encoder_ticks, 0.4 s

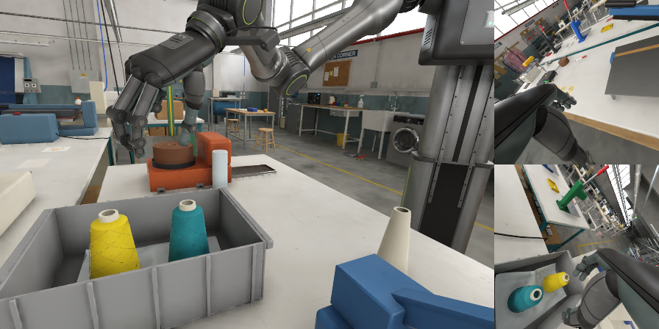R joints 28 45 80 21 -76 10, 707 -635 226, -6 -26 -96, 97 -26 1, 67, tips 18 14 148, 28 98 149, 7 98 149, -12 48 79, -26 47 71. L joints 33 13 98 10 -92 11, 728 265 231, 0 0 -100, -100 0 0, 114, tips 18 13 147, 25 -124 148, 5 -124 149, -15 -125 145, -33 -123 122. Torso joints 933. Camera 1018 -375 303, -90 -34 -28, -37 93 3
2362,2556,2962,2287,1187,2164,67,18,14,148,28,98,149,7,98,149,-12,48,79,-26,47,71,2423,2200,3158,2160,999,2168,114,18,13,147,25,-124,148,5,-124,149,-15,-125,145,-33,-123,122,933

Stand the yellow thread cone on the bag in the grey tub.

2344,2565,3013,2298,1149,2184,66,18,14,148,28,98,149,7,98,149,-12,48,79,-25,47,70,2423,2199,3157,2158,1000,2168,114,18,13,147,25,-124,148,5,-124,149,-15,-125,145,-33,-123,122,933
